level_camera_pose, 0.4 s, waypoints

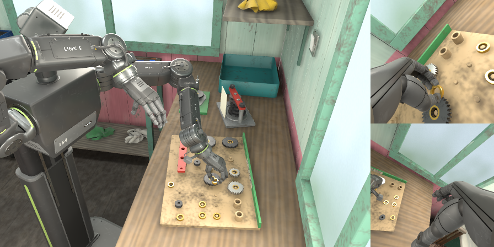R -100 466 699, 0 100 0, 89 0 -46, 81, tips 13 -10 103, 18 89 104, 3 90 105, -11 90 102, -24 88 86. L 115 823 806, 0 100 0, -96 0 29, 13, tips 12 -29 103, 20 -53 104, 4 -55 104, -8 -36 47, -18 -35 42. Base. Camera 883, 0 57 82, 100 0 0
R475617425500600500589500454081t500500500i500500500m500500500r500500500l500500500 L529706452500600500404500529013t500500500i500500500m500500500r500500500l500500500 B500500500

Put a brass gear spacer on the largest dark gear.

L526699492500600500403500526000t503486494i499507498m500506497r500501500l501501501
